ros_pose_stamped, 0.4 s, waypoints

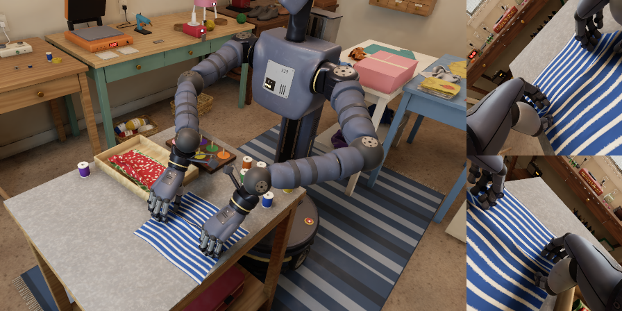R 695 91 794, 0 0 -100, 97 25 0, 36, tips 16 28 122, 21 79 125, 4 79 124, -12 79 122, -27 81 110. L 682 266 795, 2 0 -100, -98 19 -2, 18, tips 15 -33 124, 21 -66 125, 4 -68 125, -13 -61 122, -28 -63 109. Base. Camera 1101 669 1525, -61 -53 -59, -69 72 7
right_pose: {position: {x: 0.6951, y: 0.0910, z: 0.7944}, orientation: {x: 0.612, y: 0.791, z: 0.001, w: 0.002}}
right_gripper: {position: 0.0357}
right_thumb: {thumb_x: 0.0161, thumb_y: 0.0285, thumb_z: 0.1224}
right_index: {index_x: 0.0210, index_y: 0.0795, index_z: 0.1253}
right_middle: {middle_x: 0.0041, middle_y: 0.0788, middle_z: 0.1244}
right_ring: {ring_x: -0.0124, ring_y: 0.0791, ring_z: 0.1218}
right_little: {little_x: -0.0272, little_y: 0.0808, little_z: 0.1095}
left_pose: {position: {x: 0.6822, y: 0.2660, z: 0.7945}, orientation: {x: -0.636, y: 0.771, z: -0.007, w: 0.005}}
left_gripper: {position: 0.0185}
left_thumb: {thumb_x: 0.0153, thumb_y: -0.0331, thumb_z: 0.1235}
left_index: {index_x: 0.0211, index_y: -0.0656, index_z: 0.1253}
left_middle: {middle_x: 0.0042, middle_y: -0.0675, middle_z: 0.1252}
left_ring: {ring_x: -0.0126, ring_y: -0.0612, ring_z: 0.1218}
left_little: {little_x: -0.0277, little_y: -0.0631, little_z: 0.1093}
base: {forward: 0.0000, left: 0.0000, turn_left: 0.000}

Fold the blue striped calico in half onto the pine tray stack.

right_pose: {position: {x: 0.6905, y: 0.0894, z: 0.7888}, orientation: {x: 0.612, y: 0.791, z: -0.004, w: 0.000}}
right_gripper: {position: 0.0443}
right_thumb: {thumb_x: 0.0155, thumb_y: 0.0169, thumb_z: 0.1245}
right_index: {index_x: 0.0210, index_y: 0.0761, index_z: 0.1251}
right_middle: {middle_x: 0.0041, middle_y: 0.0766, middle_z: 0.1252}
right_ring: {ring_x: -0.0124, ring_y: 0.0766, ring_z: 0.1219}
right_little: {little_x: -0.0271, little_y: 0.0785, little_z: 0.1095}
left_pose: {position: {x: 0.6812, y: 0.2670, z: 0.7895}, orientation: {x: -0.637, y: 0.771, z: -0.004, w: 0.002}}
left_gripper: {position: 0.0213}
left_thumb: {thumb_x: 0.0152, thumb_y: -0.0302, thumb_z: 0.1243}
left_index: {index_x: 0.0211, index_y: -0.0651, index_z: 0.1248}
left_middle: {middle_x: 0.0042, middle_y: -0.0675, middle_z: 0.1253}
left_ring: {ring_x: -0.0126, ring_y: -0.0611, ring_z: 0.1219}
left_little: {little_x: -0.0276, little_y: -0.0631, little_z: 0.1093}
